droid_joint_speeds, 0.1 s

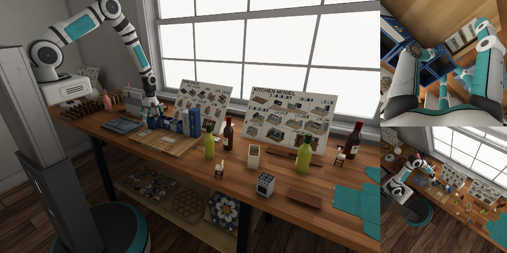R joints 13 55 107 -5 25 -98, 492 -110 82, -13 -1 -99, 0 100 -1, 48, tips 0 -33 146, 89 -29 145, 18 25 146, -19 25 146, -89 -29 145. Torso joints 867. Base. Camera -323 -1030 614, 71 54 -45, 58 -81 -6

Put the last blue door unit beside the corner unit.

[0.00, 0.00, 0.00, 0.00, 0.00, 0.00, 0.78, 0.000, -0.134, 0.054, 0.000, 0.000, 0.000, -0.019, 0.091, 0.028, 0.014, 0.101, 0.031, 0.000, 0.000, 0.000, 0.000, 0.000, 0.000, 0.00]
